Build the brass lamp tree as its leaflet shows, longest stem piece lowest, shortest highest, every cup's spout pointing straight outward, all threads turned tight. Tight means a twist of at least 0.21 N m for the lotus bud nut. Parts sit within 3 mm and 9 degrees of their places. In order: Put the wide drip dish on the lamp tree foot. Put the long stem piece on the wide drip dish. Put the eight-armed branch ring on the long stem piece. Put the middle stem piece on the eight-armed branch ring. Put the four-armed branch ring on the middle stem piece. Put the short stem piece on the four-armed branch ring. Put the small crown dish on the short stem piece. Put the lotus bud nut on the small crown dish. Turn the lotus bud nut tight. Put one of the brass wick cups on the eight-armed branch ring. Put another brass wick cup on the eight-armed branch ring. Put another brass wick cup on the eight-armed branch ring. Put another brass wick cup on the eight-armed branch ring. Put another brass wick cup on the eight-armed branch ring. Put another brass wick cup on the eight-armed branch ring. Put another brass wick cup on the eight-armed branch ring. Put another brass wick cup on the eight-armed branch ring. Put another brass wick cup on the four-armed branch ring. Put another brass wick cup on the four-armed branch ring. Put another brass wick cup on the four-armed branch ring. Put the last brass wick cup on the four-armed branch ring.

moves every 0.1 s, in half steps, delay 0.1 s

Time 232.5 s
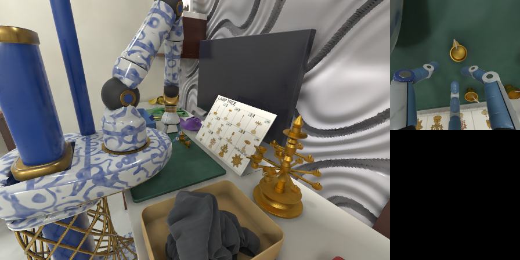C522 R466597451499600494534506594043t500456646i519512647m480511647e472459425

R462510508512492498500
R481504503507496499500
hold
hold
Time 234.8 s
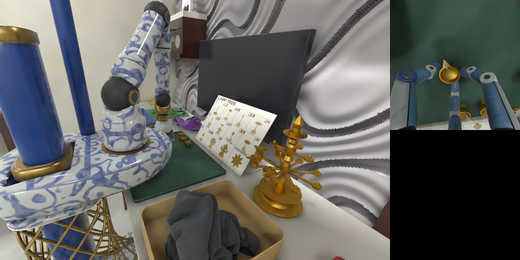C522 R462607452500600500530500595033t500462647i515509648m485509648e462464438

Rt500510499i492494498m508494497
Rt500514498i489492496m511492495
Rt500516497i488490494m512490493
Rt500518495i487489491m514488491
Rt500520493i488488491m514487490
hold
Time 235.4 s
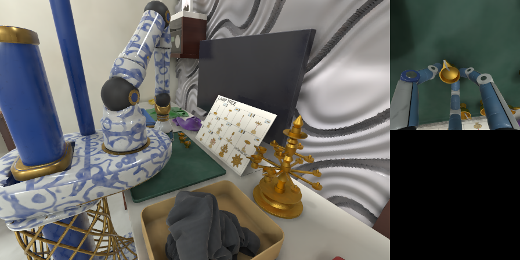C522 R462607452500600500530500595030t500464648i513509648m487509648e463464438

hold
hold
R502486501
R503472499500502500500
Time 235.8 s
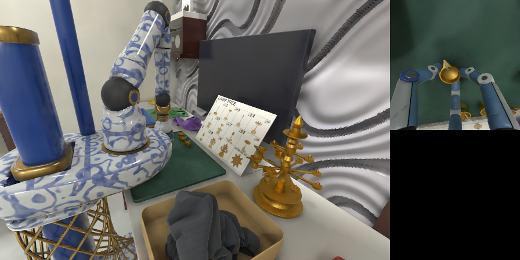C522 R462606452500600500530500595029t500464647i513509648m487509647e463463436

R507466499496504500500
R518464499492508503500
R537458494489514506500
R555454481484518507500
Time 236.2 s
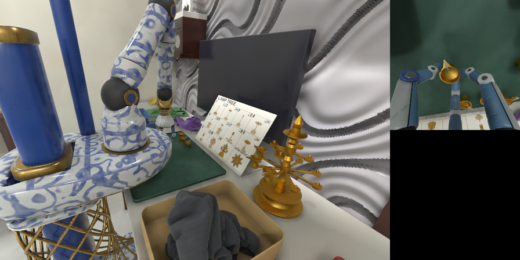C522 R466597451498600495536506593029t500464647i513509648m487509647e472459425

R570452462484514507500
R583454441489506506500
R585458424494494504500
R581462412497486501500
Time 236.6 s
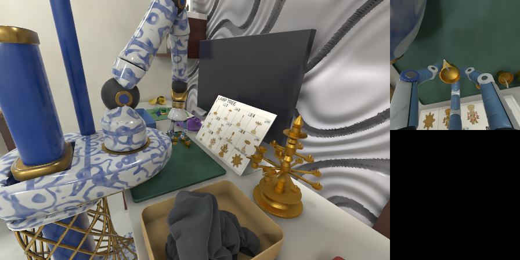C522 R483587439493599487539515591029t500464647i513509648m487509647e479454407

R576464408501482498500
R575464405503480497500
R575466405503478497500
R576466404503476497500
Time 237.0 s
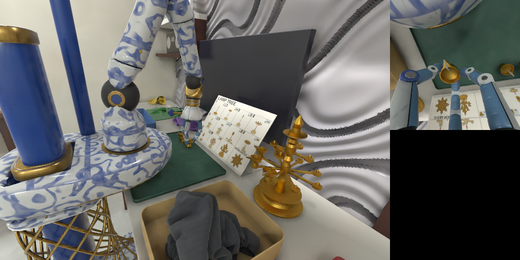C522 R500579419496599489525512596029t500464647i513509648m487509647e474449391

R576466404503476497500
R577466402503476497500
R577468402503476497500e492498451
R576468404503476497500
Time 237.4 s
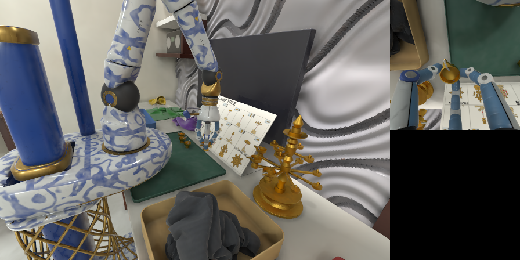C522 R517572398498600493508508599029t500464647i514509648m487509647e470448380

R576468404505476498500
R576468404505476498500
R579468403503474499500
R579472403503474499500
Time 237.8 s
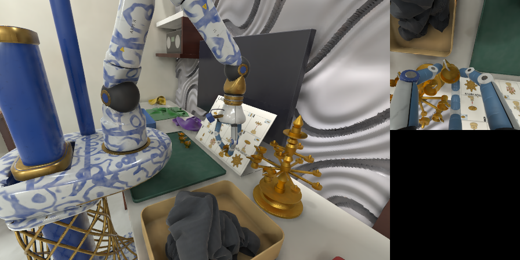C522 R536564375500600498486502599029t500464647i514509648m487509647e472450370

R580476405504474500500
R580482405504474500500
R585494409503472499500
R589508420503470499500
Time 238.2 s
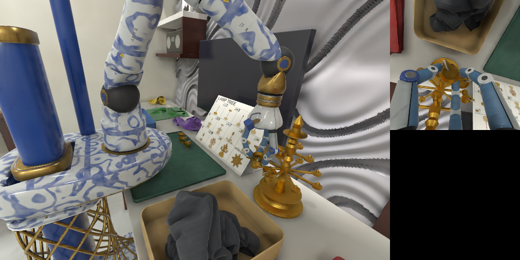C522 R552561357499600501468498595029t500464647i514509648m487509647e481458356

R587524445500468500500
R579532472498466499500
R562528495497470497500
R542520508495478496500
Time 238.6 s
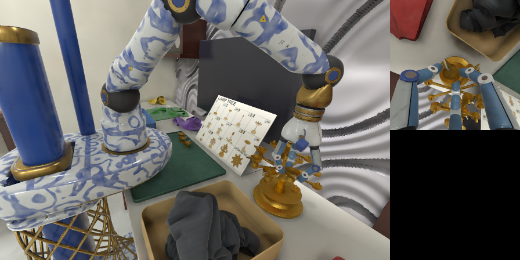C522 R569566349498600502447497585029t500464647i514509648m487509647e494472349

R520510508
R507504505
R501500503499500497500
hold
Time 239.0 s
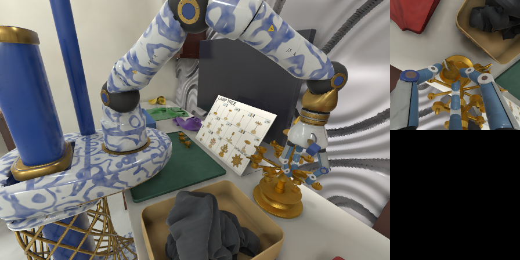C522 R571567350499600500443499582029t500464647i514509648m487509647e496474350

hold
R500500500
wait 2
R502500501
R503504503
R505510504497502501500
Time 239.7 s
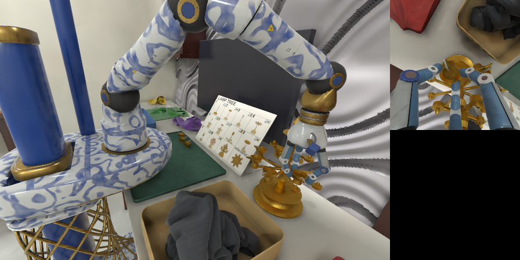C522 R572567350500600500443500582029t500464647i514509648m487509647e497474350

R505514504
R503516503497500501500
R502516501
R501514503
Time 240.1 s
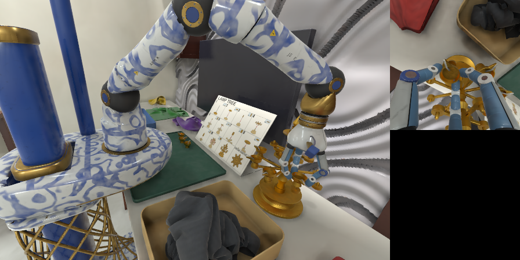C522 R572571351499600498443501582029t500464647i514509648m487509647e499476351

R499512502
R500510500
R500506500
hold
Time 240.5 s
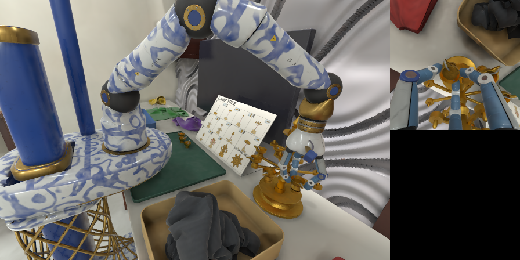C522 R573573351499600498443501582029t500464647i514509648m487509647e500476351

hold
Rt500489499i506504500m494503500
Rt500481499i510506500m490506500
Rt500477497i510506499m490506499
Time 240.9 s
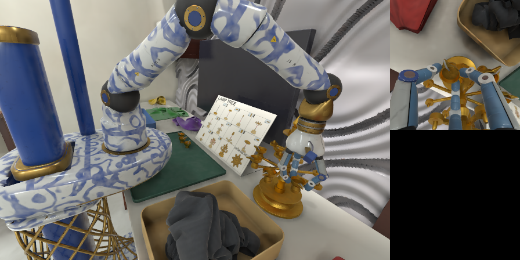C522 R573574351499600498443501582040t500455647i517511647m484511647e500476351

Rt500490499i506504500m493504500
Rt500506500i500499500m499499500
Rt500512501i497498500m502498500
Rt500510501i497497500m503497500
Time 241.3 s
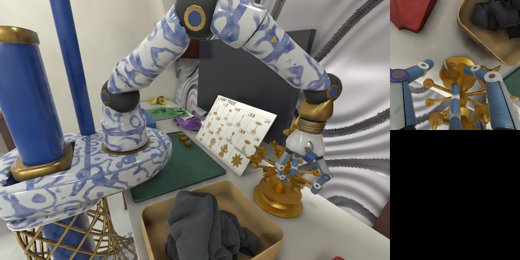C522 R573574351499600498443501582050t500451646i522513647m478513647e499476351

hold
Rt500503500
hold
Rt500501500
hold
R500498500
R499482497
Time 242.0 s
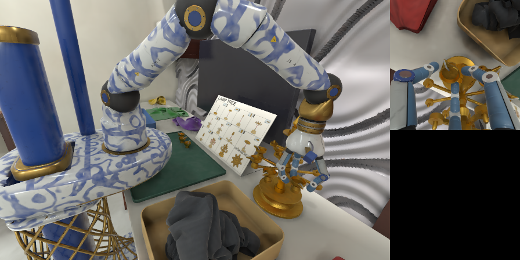C522 R573574351499600498443501582043t500457647i520511647m480511647e499476351

R499464493
R493448480500502500500
R485438468500506500500e470478488
R469444476502518501500
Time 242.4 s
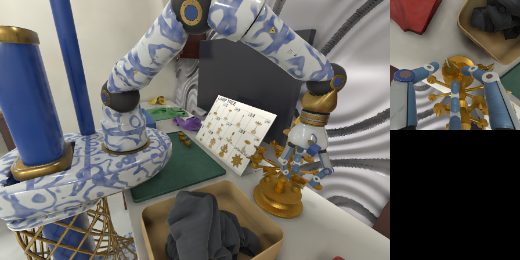C522 R572565348499600498444501583043t500457647i520511647m480511647e495472350

R454458496504534502500
R439476527504552502500
R429490553504566502500
R426502571504574502500
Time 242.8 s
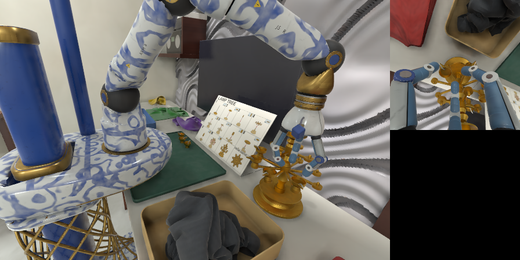C522 R560557350499600500472499596043t500457647i520511647m481511647e484461354

R428512585504576502500
R434520594502576501500
R437526597502578501500
R439528601502578501500
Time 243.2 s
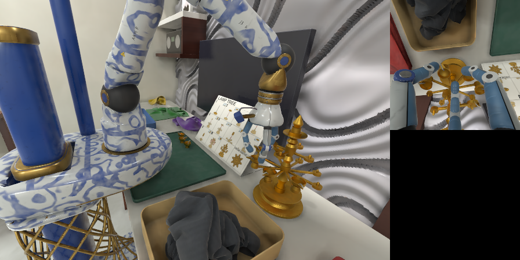C522 R545560369501600502529498596043t500457647i520511647m481511647e476452368

R443532602501578503500
R445536603501576503500
R446536601502576501500
R447538599502576501500
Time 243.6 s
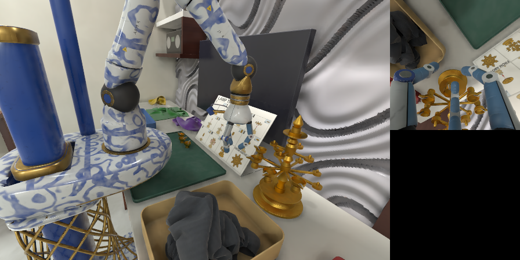C522 R530569394501600501582498557043t500457647i520511647m481511647e474449380

R447540599501576503500
R448540600501578503500
R448540600502578501500
R448540600502576501500
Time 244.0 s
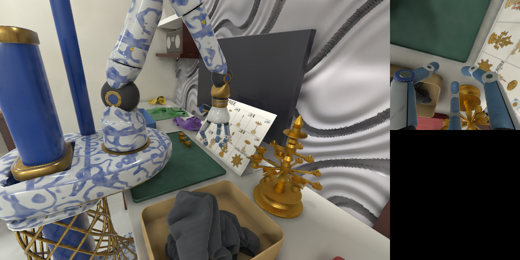C522 R520577413501600500600499509043t500457647i520511647m481511647e476450392

R448538600502576501500e515516564
R448540600502578501500
R449540598502578501500
R448540600502578501500
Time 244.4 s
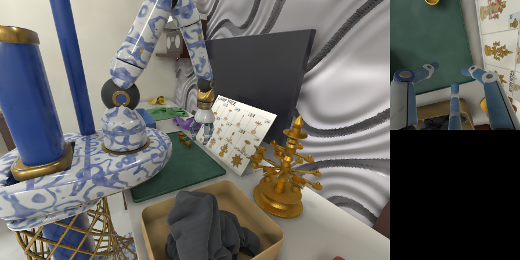C522 R508586434500600499588499452043t500457647i520511647m481511647e478454409

R449540598502576501500
R451540592502572501500
R458538582503564499500
R469528561503548499500
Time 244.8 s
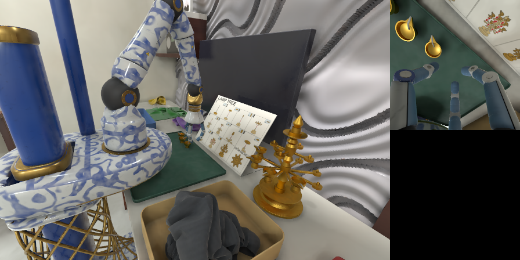C522 R497595455500600499548500412043t500457647i520511647m481511647e473461428

R480518539502530501500
R491508518502514501500
hold
R500500500
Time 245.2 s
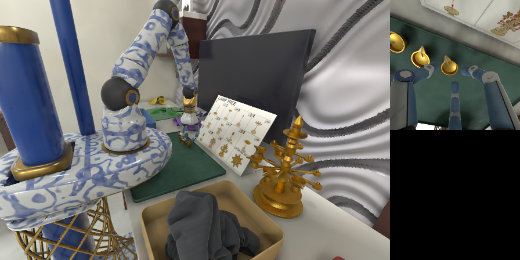C522 R493599463500600500530500405043t500457647i520511647m481511647e471464433

hold
hold
hold
hold
R498506499
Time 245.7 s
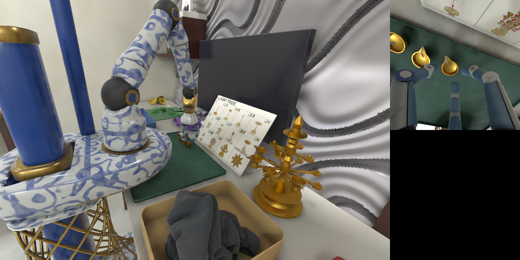C522 R493599463500600500530500405043t500457647i520511647m481511647e472464433

R496512498
R496520498
R496526498
R498526499
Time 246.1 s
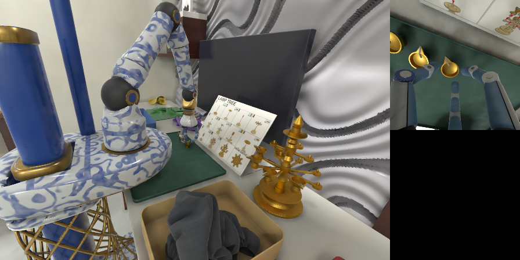C522 R492603462499600500530500405043t500457647i520511647m481511647e473466435

R500522500
R501516498
R500508500
hold
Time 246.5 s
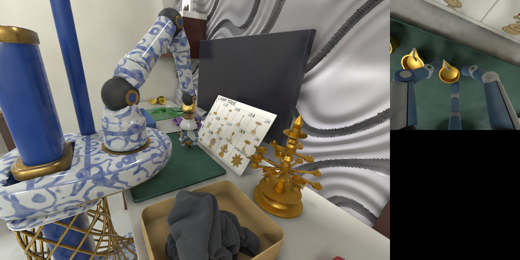C522 R492607462499600500530500405043t500457647i520511647m481511647e475469437

R500500500
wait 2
Rt500509500i492496500m508496500
hold
Ri493496499
Rt500507500i494496498m506496499
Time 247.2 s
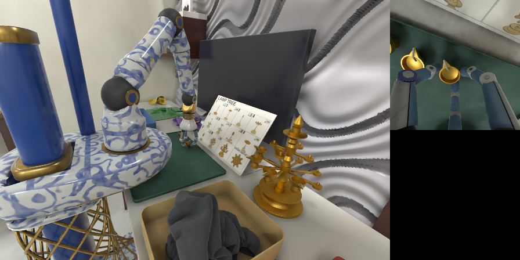C522 R492607462499600500530500405033t500462647i515509648m485509648e475469437

Rt500510499i491494496m508493497
Rt500513498i489492495m510491496
Rt500515496i487490493m512489493
Rt500518495i485488492m513488492
Rt500520492i484486490m514487490
hold
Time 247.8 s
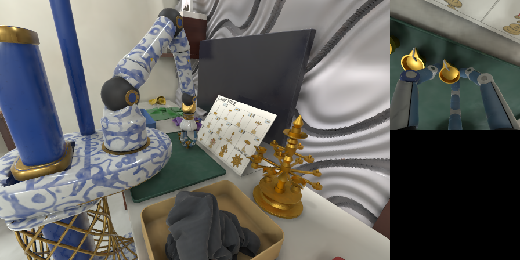C522 R492607462499600500530501405029t500463648i513509648m487509648e475469437

hold
hold
R500484500
R503468497500502500500
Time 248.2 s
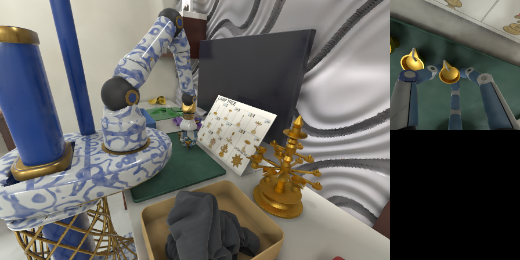C522 R493605463500600500530500405029t500464647i513509648m487509648e474468437

R516450487500506500500
R534436475500512500500
R557432456500520500500e505460435
R575436442502528501500e515466433
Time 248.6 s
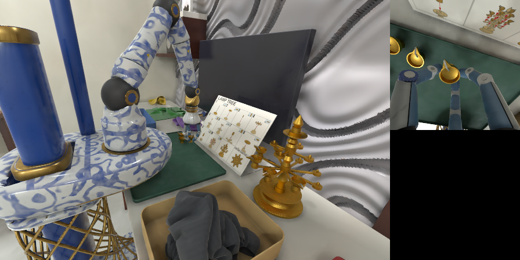C522 R502591455500600501518501402029t500464647i513509648m487509648e473460426

R585442435502530501500e513474441
R587448434500532500500
R588450432500532500500
R590452433500532500500
